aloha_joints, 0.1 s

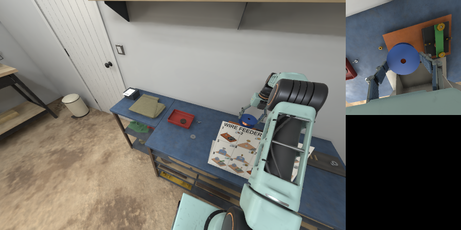R joints 6 55 -9 57 8 67 -12, 674 -114 974, 1 0 -100, -4 -100 0, 99. Torso joints 404. Base. Camera -4 165 1543, 65 26 -71, 37 -93 0
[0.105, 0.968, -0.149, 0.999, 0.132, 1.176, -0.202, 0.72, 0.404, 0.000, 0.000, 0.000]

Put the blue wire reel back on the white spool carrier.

[0.105, 0.969, -0.148, 1.005, 0.132, 1.167, -0.202, 0.65, 0.404, 0.000, 0.000, 0.000]
